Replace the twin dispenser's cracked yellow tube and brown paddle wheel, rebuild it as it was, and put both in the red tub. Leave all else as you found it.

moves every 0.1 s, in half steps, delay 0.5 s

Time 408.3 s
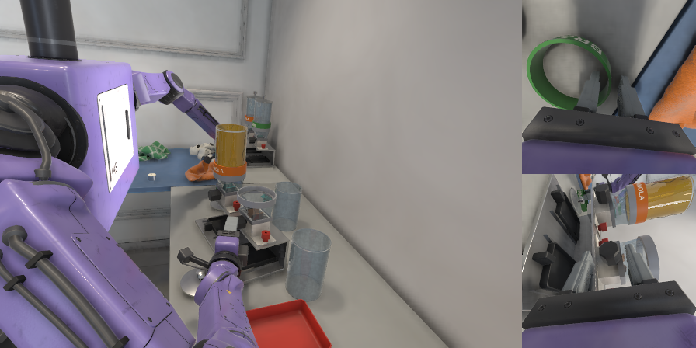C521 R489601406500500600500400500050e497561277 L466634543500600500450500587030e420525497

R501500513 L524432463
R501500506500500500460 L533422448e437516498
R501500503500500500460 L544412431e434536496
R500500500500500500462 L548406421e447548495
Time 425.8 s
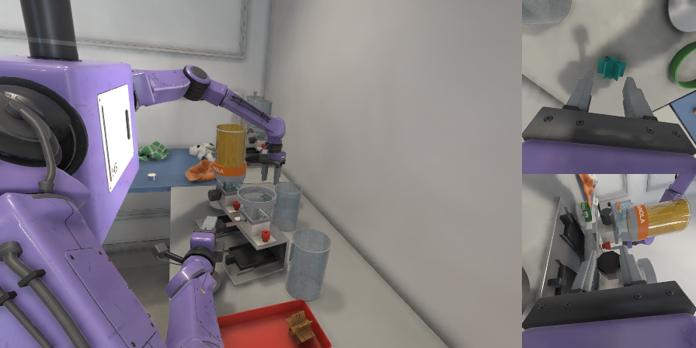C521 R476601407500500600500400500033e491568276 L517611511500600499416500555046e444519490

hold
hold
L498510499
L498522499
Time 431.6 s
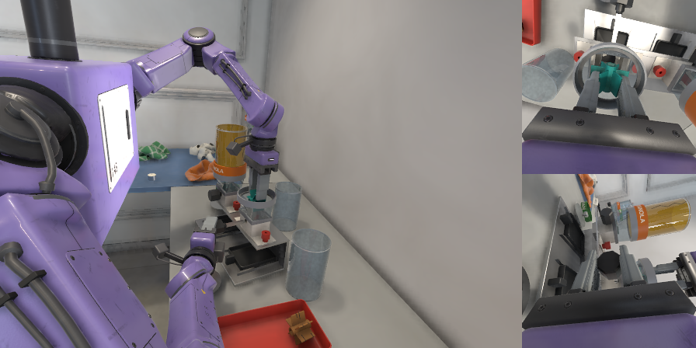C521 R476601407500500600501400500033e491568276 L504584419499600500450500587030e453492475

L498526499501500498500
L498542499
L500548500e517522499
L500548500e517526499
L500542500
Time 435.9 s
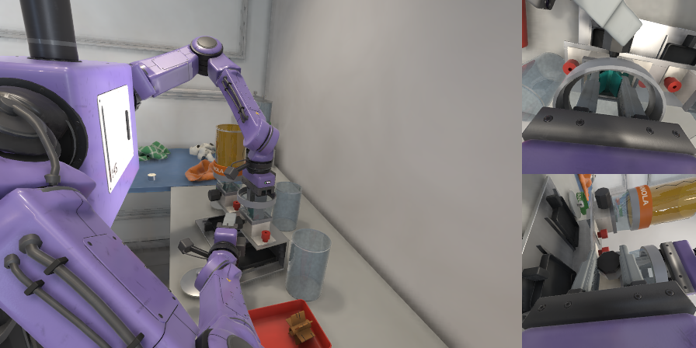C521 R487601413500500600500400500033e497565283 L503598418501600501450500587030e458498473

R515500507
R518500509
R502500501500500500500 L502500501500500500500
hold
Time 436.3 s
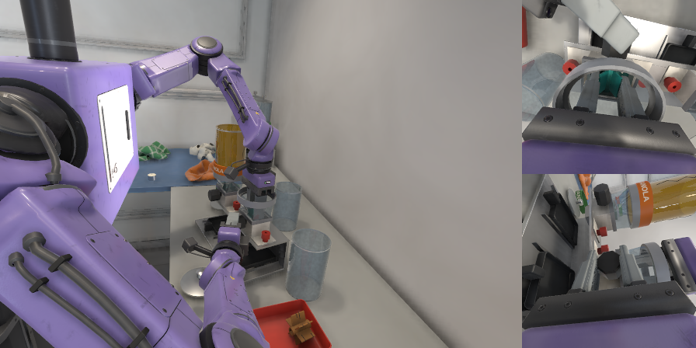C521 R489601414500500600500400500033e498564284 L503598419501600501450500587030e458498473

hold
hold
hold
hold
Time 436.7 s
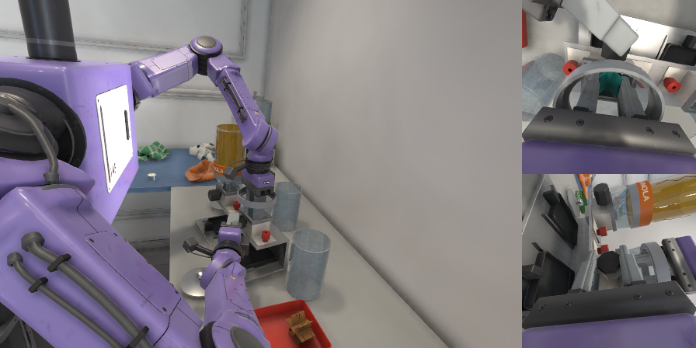C521 R489601414500500600501400500033e498564284 L503598418501600501450499587030e458498473

R502500501500502500517 L502500501500500500510
L502500501500500500503
hold
hold
R499500497
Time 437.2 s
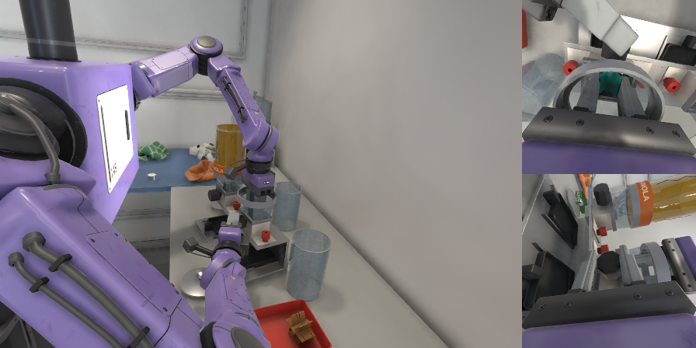C521 R489601414500500600501400500033e498564284 L503598418501600501450499587030e458498473

R500500486 L500488500
R501500472 L500474500
R501498458 L500448500
R500498448 L498430499e471470508
R502498452498500499500 L498416499e467468507
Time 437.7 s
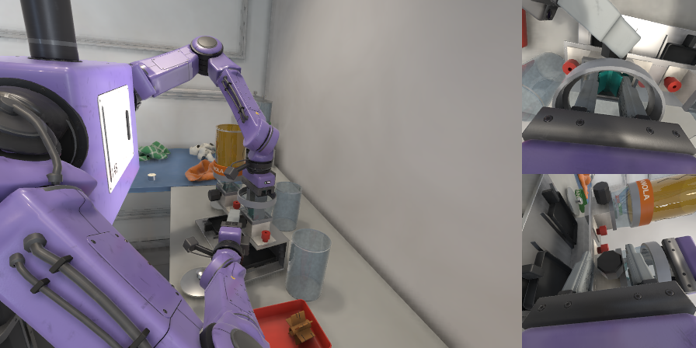C521 R490601415500500600501400500050e497565284 L503598419501600501450499587033e458498473

R508500458 L498418499e470472507
R520498458494498498500 L500430500
R535498449488496500484 L501444506
R548496436477490499500 L504456519
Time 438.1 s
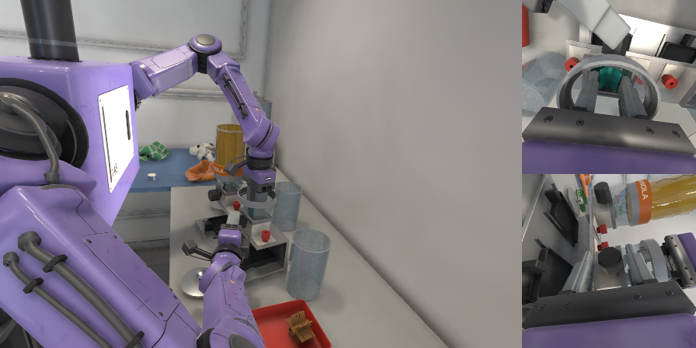C521 R490601411501500600500400500050e497563281 L503594419501600501450500587033e457495473

R556496427465488499500 L510458537500500500497
R559498426454484497500 L514456563
R557500429446482496500 L517454589e449510539
R553502434439480495500 L516456612e442520546
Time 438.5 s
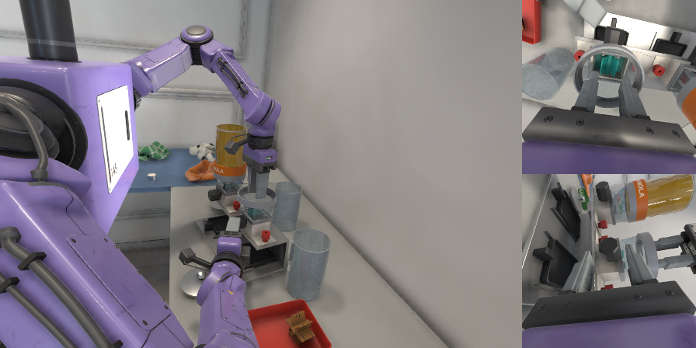C521 R491601403500501600500400501050e497559275 L503580418501600501450500587033e452490475

R551502438434480491500 L514462627e438526549
R551504438431480489500 L506472636e435532546
R552504436429478486500 L499484639e437536543
R553502434428478483500 L492496639e439542540
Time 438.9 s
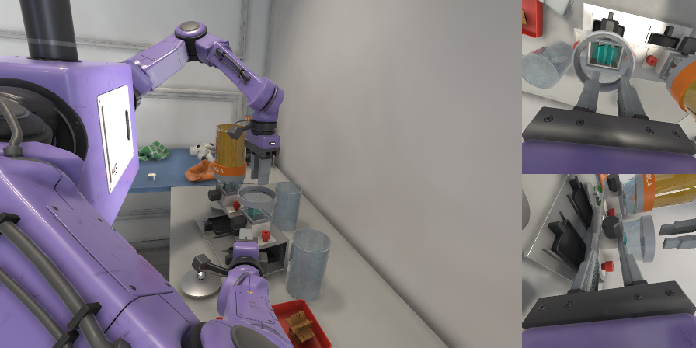C521 R499600391494518598499402518034e500543268 L505573424501600501450500587030e446488477

R553500434429478481500 L487506641e441546536
R553498434431478478500 L479518638e441550534
R555494436432478476500 L474528635e443554530
R558492435433478474500 L469538632502500501500e445558527
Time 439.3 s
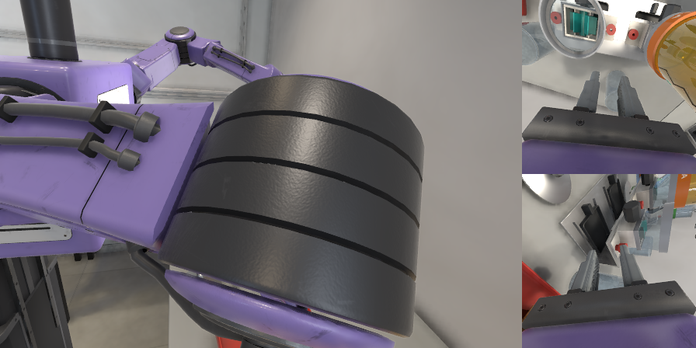C521 R506600382485547587492412546034e506511277 L507566441501600501450500587030e436492485

R561488434436478474500 L465546627
R565484435441480474500e433484621 L458554622
R567482436448482477500e451496585 L455560619
R563482438460486481500e476502546 L451564614
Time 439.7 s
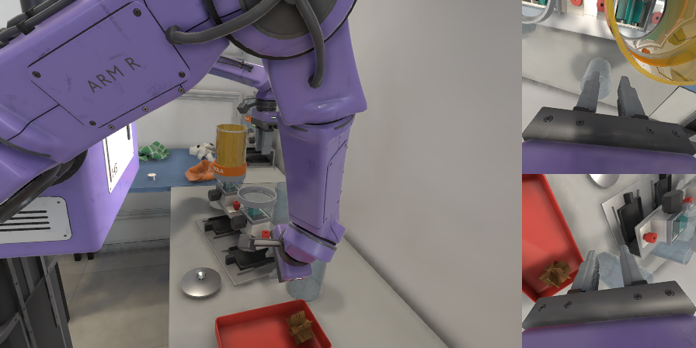C521 R516601370482581556475441577034e500484305 L505566467501600500450500587030e425500492

R557484444472490485500e494502517 L449568610502500501500
R543488454482494491500e504502498 L446574603
R530494467490496494500e508502491 L446580601
R518496483 L443584597500500500500
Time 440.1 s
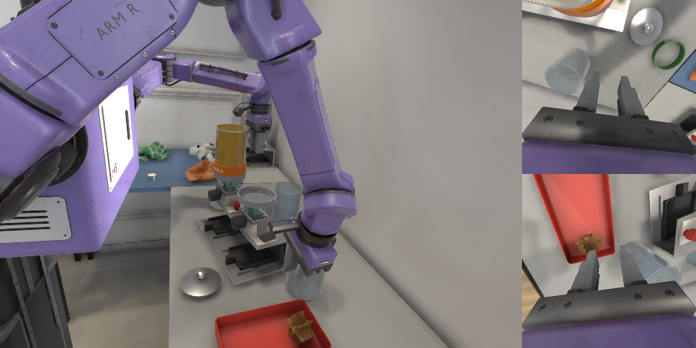C521 R526599359491597521459477588034e488476329 L500573489501600500450500587030e416510496

L440586595
L438588591
L437588588
L439590582502500501500
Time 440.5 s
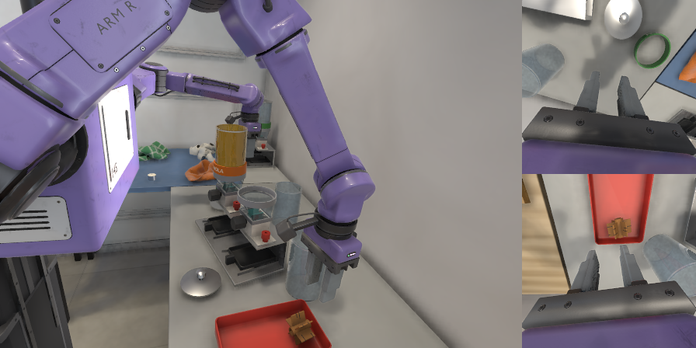C521 R536596349499600502452498588034e485476334 L491584508500600500450500587030e408519497

L442590577
L447582566
L455572556
L465556540
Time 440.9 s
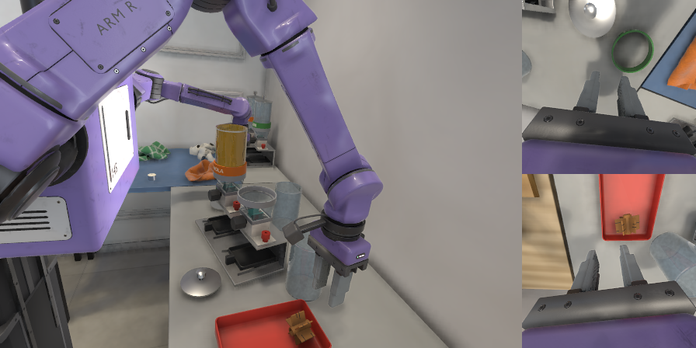C521 R538595347501600500451500587034e486476333 L483597522500600499450501587030e404524497

L477544528
L486534515
L494526506
L499516502
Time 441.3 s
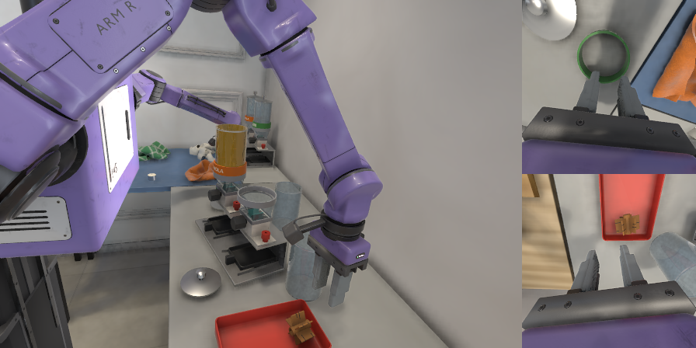C521 R538595347501600500451500587034e486476333 L472612536500600499451500587030e406525498

hold
hold
hold
L500512500
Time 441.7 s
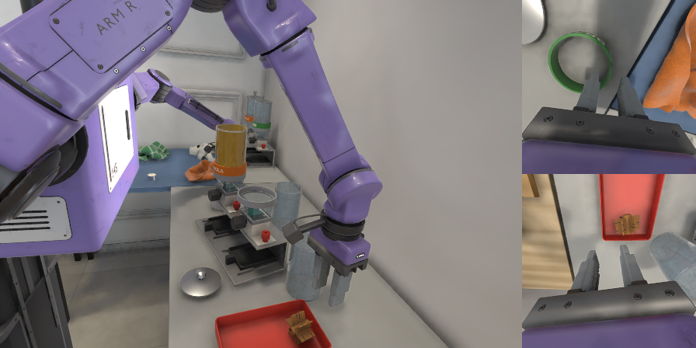C521 R538595347501600500451501587034e486476333 L466623543500600500450500587030e410524498

L500526500
L500538500
L500540500
L500536500
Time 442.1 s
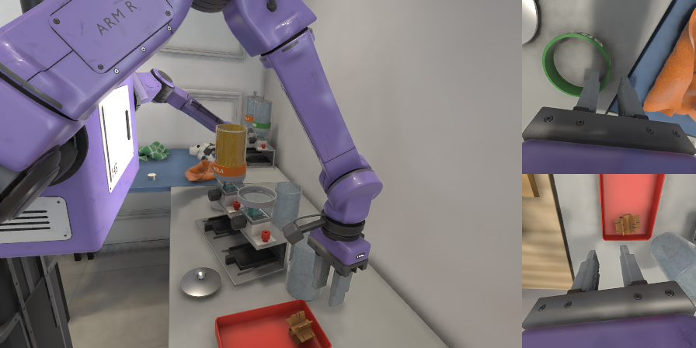C521 R538595347501600500451500587034e486476333 L466625543500600500451500587030e412524498

L498528499
hold
hold
hold
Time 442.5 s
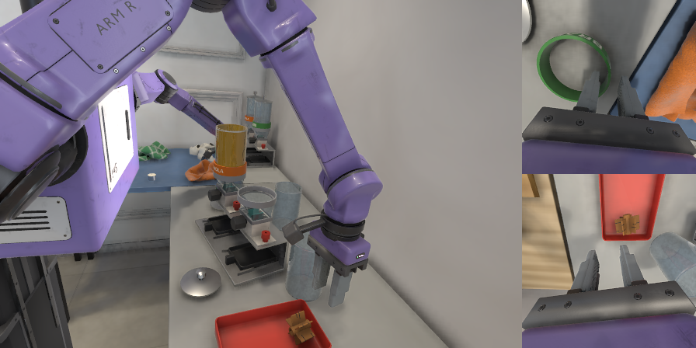C521 R538595347501600500451500587034e486476333 L466629543500600500451500587030e415525498

L501500498
L501500498500500500470
hold
L500500500
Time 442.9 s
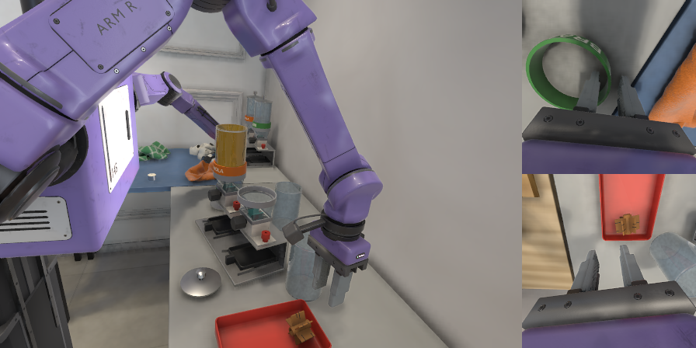C521 R538595347501600500451500587034e486476333 L466634543500600500450500587030e419526497

hold
hold
hold
L500488500
L501474498
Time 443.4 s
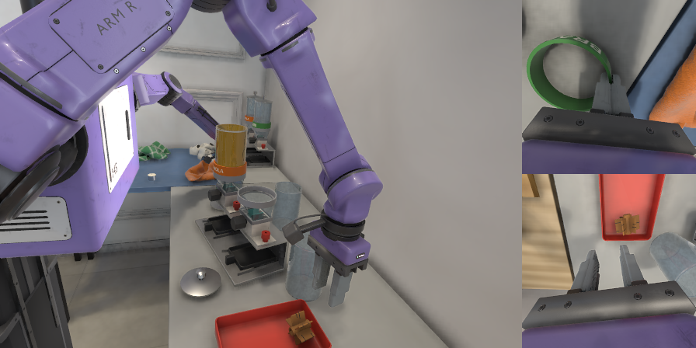C521 R538595347501600500451500587034e486476333 L466634543500600500450500587004e419526497

L507460493
R499500497 L516448482
L530432464e454490502
L541418450e451498499
L554406437e453500499
L559400429
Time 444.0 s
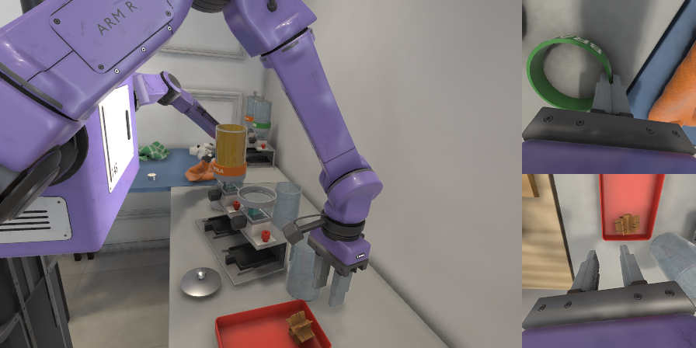C521 R538595347501600500451500587034e486476333 L466632543500600500451500587004e418526497

L562398421
R500500500 L564400418
L565402413
L562404409
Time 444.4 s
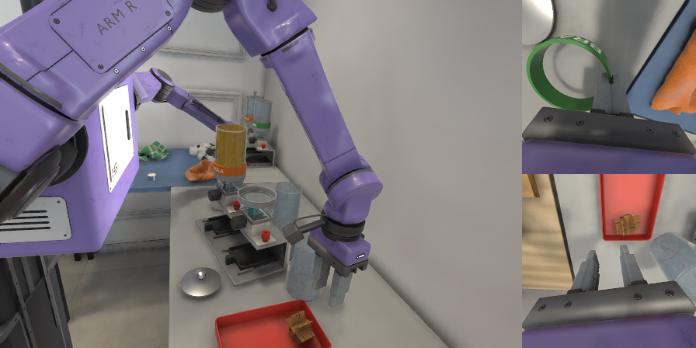C521 R538596347501600500451500587034e486476333 L470622538500600500450500587004e410524498

L559406407
L557408403
L554412399
L554414397
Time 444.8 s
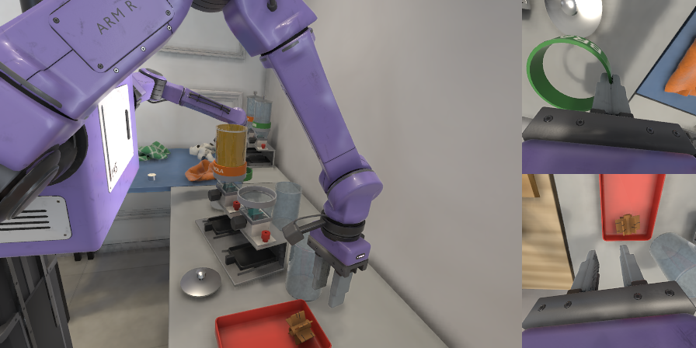C521 R538596347501600500451500587034e486476333 L480605526500600501450500587004e406523498

L550420392
L547422385
L540430381
L533436377
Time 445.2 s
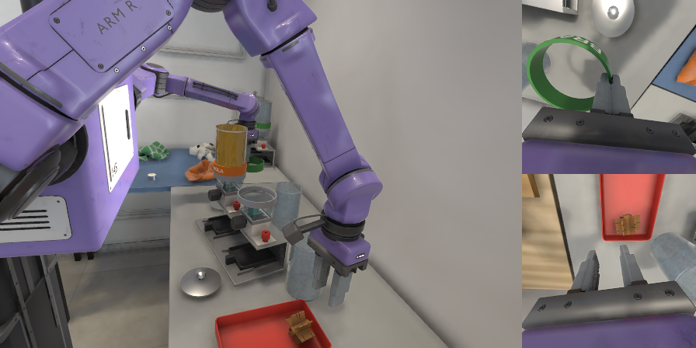C521 R538595347501600500451501587034e486476333 L491589511500600501450499587004e409518497

L525444371e542444475
L517454364e542448472
L506466359e540452471
L497480359e539454468
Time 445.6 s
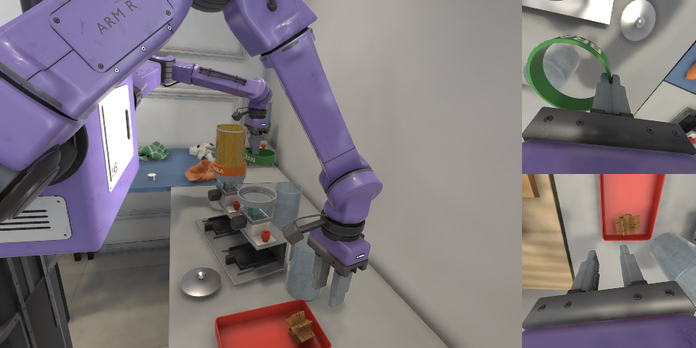C521 R538595347501600500451501587034e486476333 L499577495500600501450499587004e417508496

L486496358e536458469
L476512362e539464468
L470530372e540472471
L465544388e540482474
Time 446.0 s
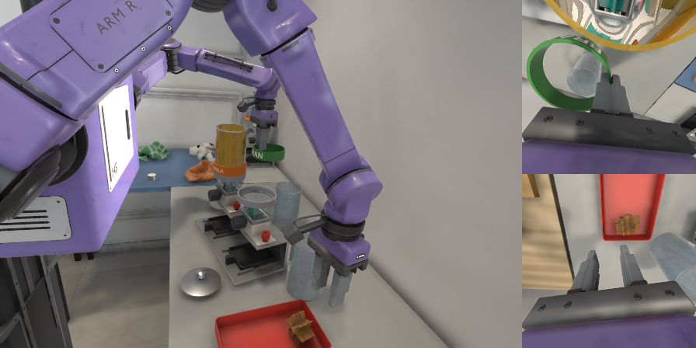C521 R538596347501600500451501587034e486476333 L505565471500600501450499587004e424498491

L469556414
L477558443
L487552468
L494540487
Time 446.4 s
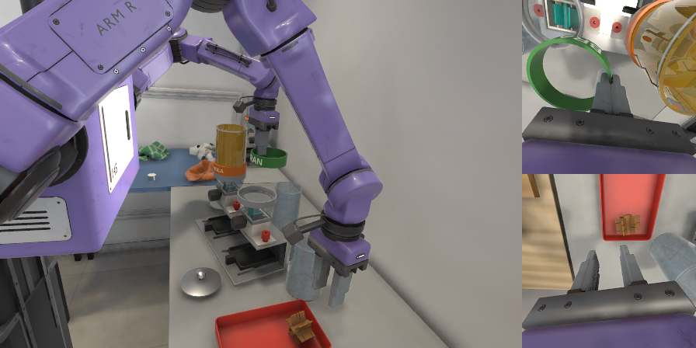C521 R538595347501600500451501587034e486476333 L503563447500600501450499587004e431490486

hold
L500510500
hold
hold
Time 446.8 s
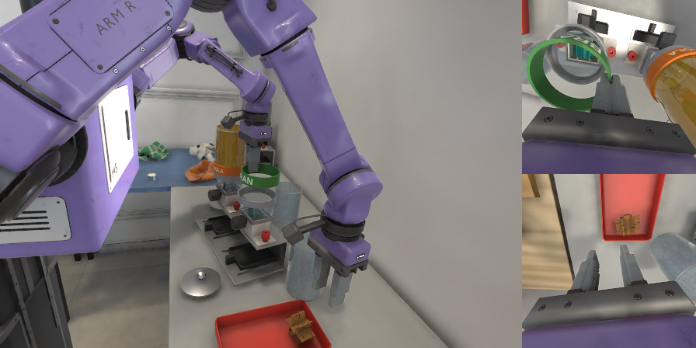C521 R538596347501600500451500587034e486476333 L498572431500600501450499587004e438487481

hold
L498506499
L499510497
L499514497
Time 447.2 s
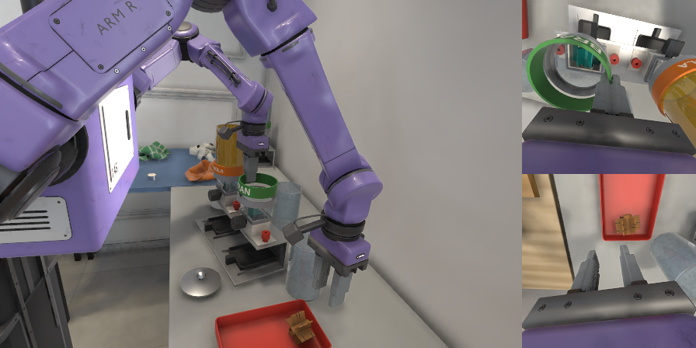C521 R538596347501600500451500587034e486476333 L497577430500600500450500587004e440488481

L501512498
L500508500
L500504500501502498500
hold
hold
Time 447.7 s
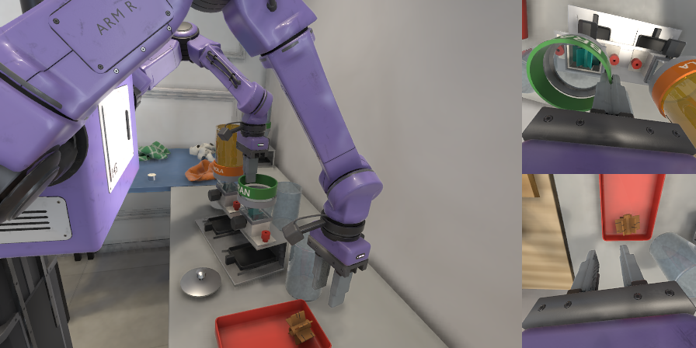C521 R538595347501600500451500587034e486476333 L497578430500600500450500587004e440489481

L500502500500500500500
hold
L500502500500500500526
hold
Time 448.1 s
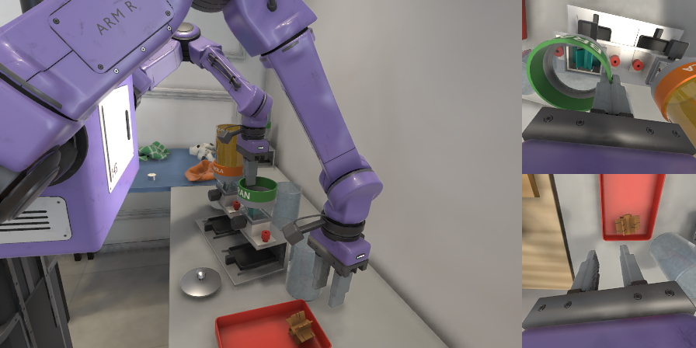C521 R538595347501600500451500587034e486476333 L497579429500600500451500587004e441489481

hold
hold
L500492500
L500480500
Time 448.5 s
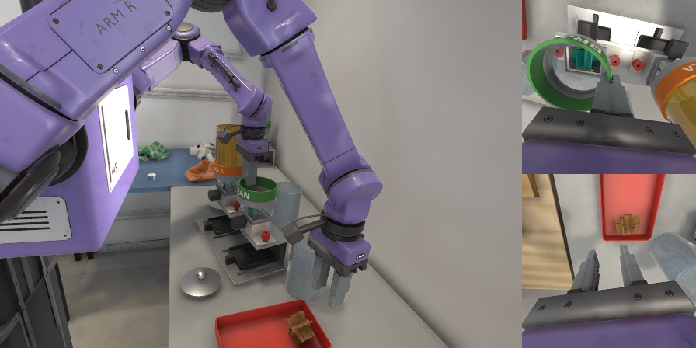C521 R538596347501600500451500587034e486476333 L497579429500600500451500587004e441489481

L500462500e483494504
L499440502e475486503
L497416505500500500504e465480504
L494394510e453472503
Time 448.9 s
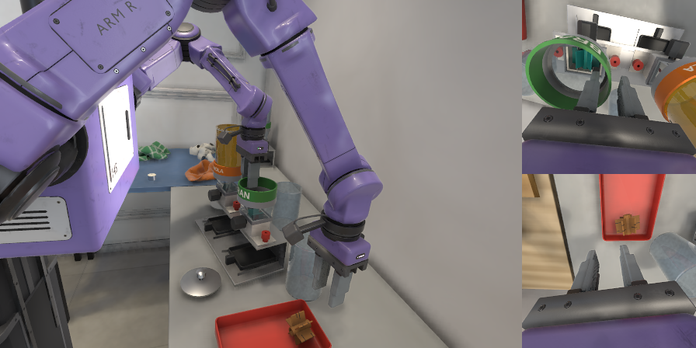C521 R538596347501600500451500587034e486476333 L497580429500600500451500587030e441489481

L484384521e442476506
L477380533e430482510
L467386548e424496518
L459396564e425524533
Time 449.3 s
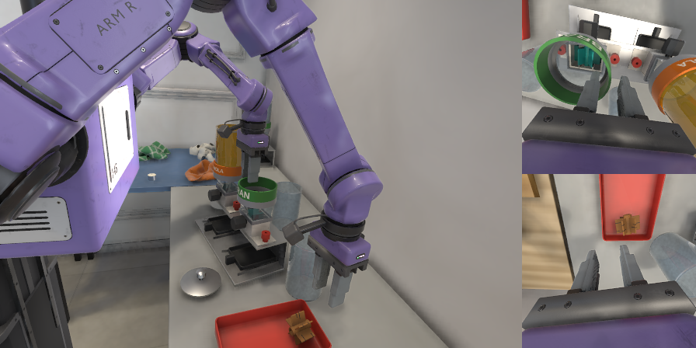C521 R538596347501600500451500587034e486476333 L497574430500600500451500587030e439488481

L450416579e427558548
L444436592e431588556
L442460603501498503500e437606555
L441482607e441612545
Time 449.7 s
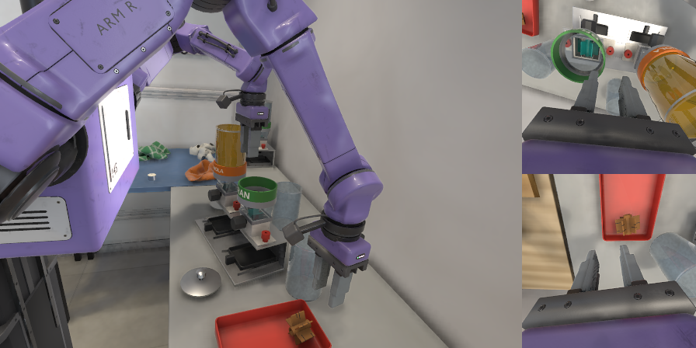C521 R538596347501600500451500587034e486476333 L495556432501600500451500587034e429484482

L447500602e447610535
L456514588e454598523
L465520570
L475522550
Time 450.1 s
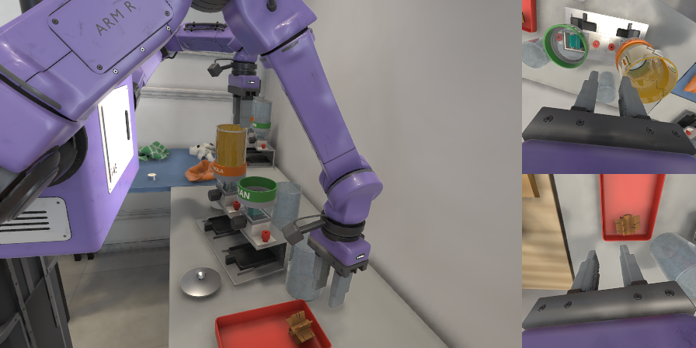C521 R538596347501600500451500587034e486476333 L488540444501600500451501587034e416492489

L484520533
L492520516
L496516507
L499512502
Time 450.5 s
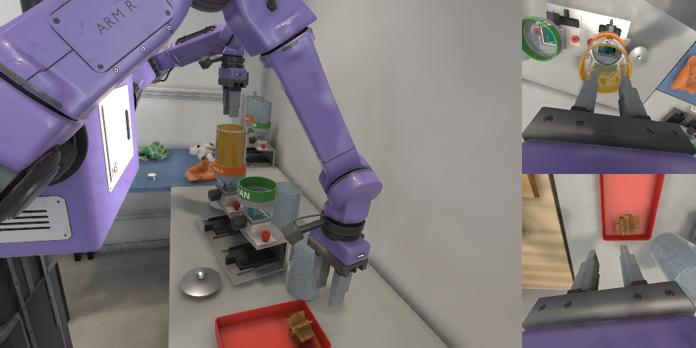C521 R538595347501600500451500587034e486476333 L479538459501600499451501587034e407510496

hold
hold
hold
hold
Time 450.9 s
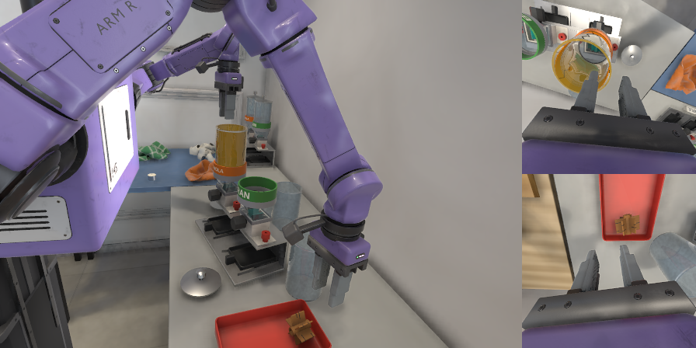C521 R538595347501600500451500587034e486476333 L475541468500600500450501587034e403518497

L501510498
L501522498
L501538498
L501546498
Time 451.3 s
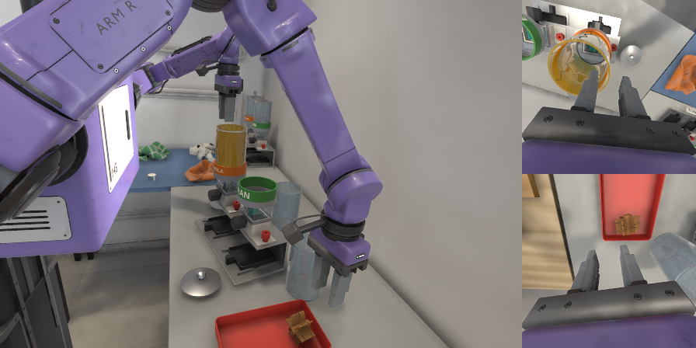C521 R538595347501600500451500587034e486476333 L475543468500600500450500587034e402519497

L500546500
L498540499
L500530500
L500522500
L501514498
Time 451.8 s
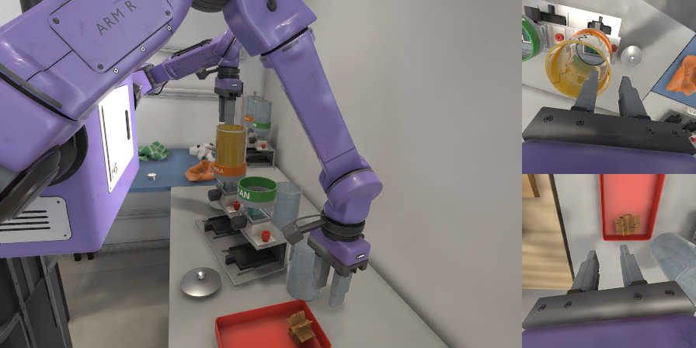C521 R538595347501600500451500587034e486476333 L475545468500600500450500587034e402520497

hold
hold
hold
L500500500500500500466
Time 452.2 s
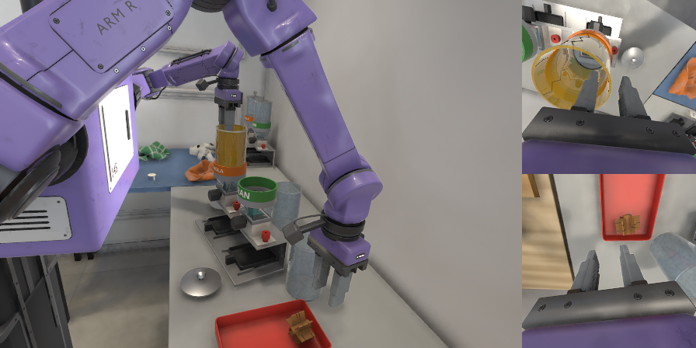C521 R538595347501600500451500587034e486476333 L475553468500600500450500587034e401523497

hold
hold
hold
hold
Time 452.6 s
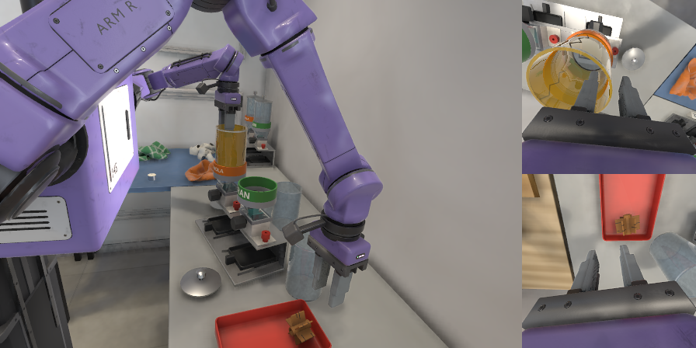C521 R538595347501600500451500587034e486476333 L475555468500600500450500587034e400524497

hold
L500486500
L500472500
L500452500
L498442499
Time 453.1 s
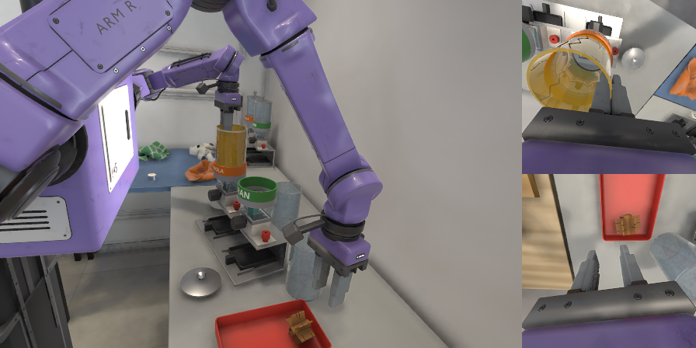C521 R538595347501600500451500587034e486476333 L475555468500600500450500587006e400524497

L498438499
L499442497
L498456489
L496470476
L494478454
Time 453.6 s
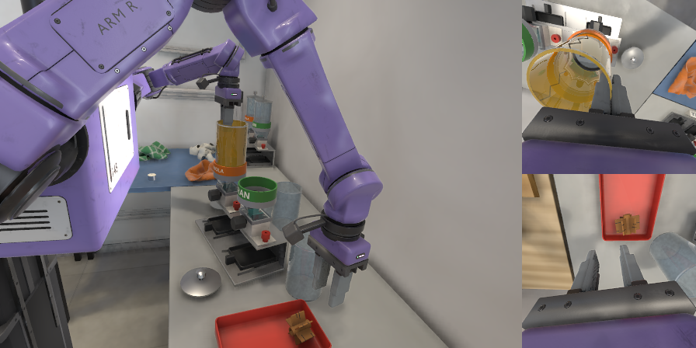C521 R538596347501600500451501587034e486476333 L475550468500600500450500587006e401522497

L491478428
L489476401
L490478382
L491486369
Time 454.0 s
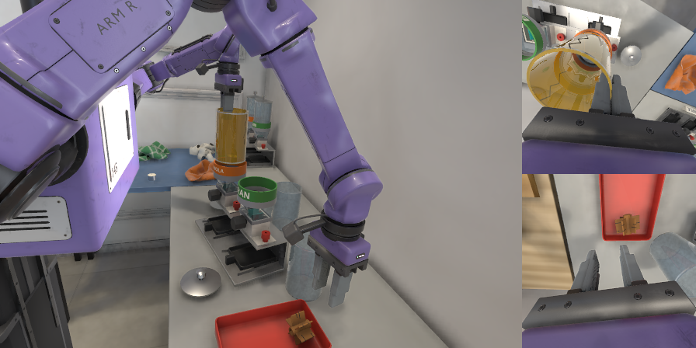C521 R538595347501600500451501587034e486476333 L475542467500600500450500587006e403518497

L494494364
L497504363e561416468
L501512363e572420461
L506524364
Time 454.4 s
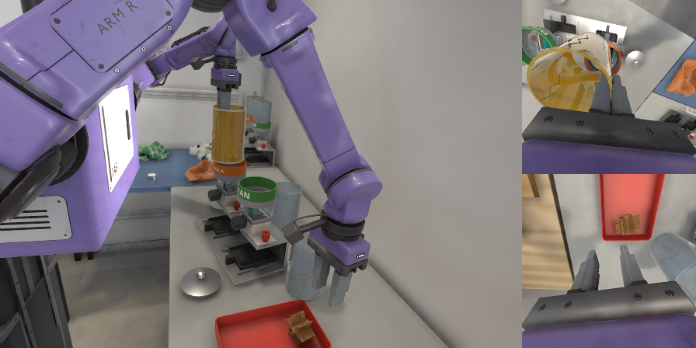C521 R538595347501600500451501587034e486476333 L474538455500600501450499587006e406512496

L512534365
L517544369
L522552372e607450425
L528560378e610466420
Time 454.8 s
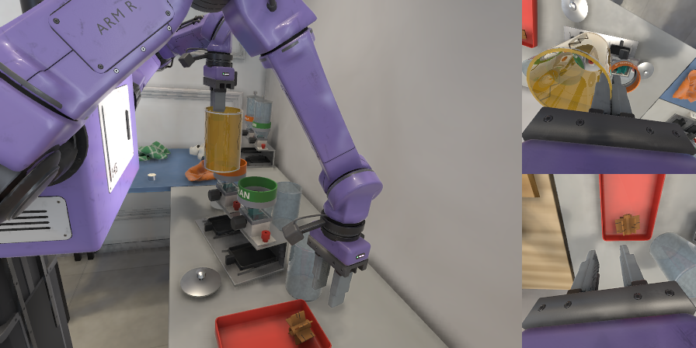C521 R538596347501600500451501587034e486476333 L473537433500600501450499587006e414497492

L532568383e611480414
L535574389e607492409
L539580394e604504407
L541584398e601516405
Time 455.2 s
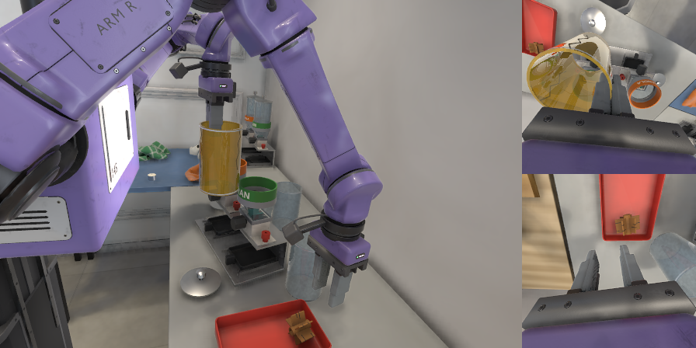C521 R538595347501600500451501587034e486476333 L475542413500600501450499587006e429484482

L545586403
L547590407
L551592412e578548407
L551592416e570556412
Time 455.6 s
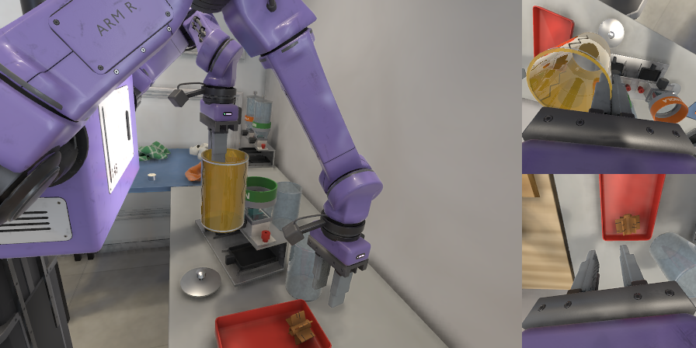C521 R538596347501600500451501587034e486476333 L480553393499600501450499587006e448479468

L551590423e561562418
L546580435
L540570445
L531554458
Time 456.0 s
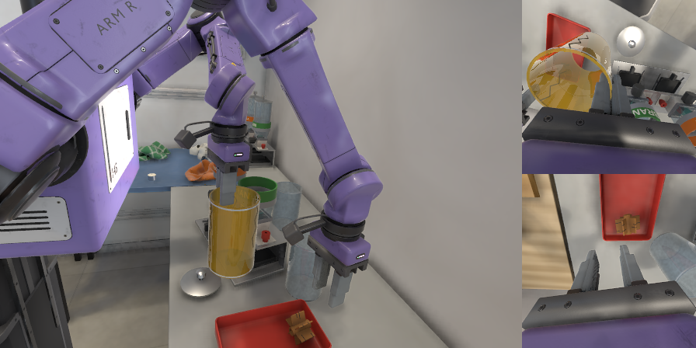C521 R538596347501600500451501587034e486476333 L487568377499600501450499587006e464482451

L524540470
L515530484
L509522494
L503514499
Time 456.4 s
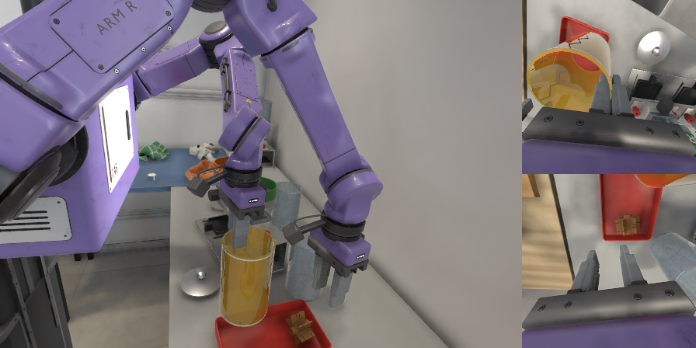C521 R538596347501600500451500587034e486476333 L495583364499600501450499587006e475491436

hold
hold
L500498500498500499500
Le502506508
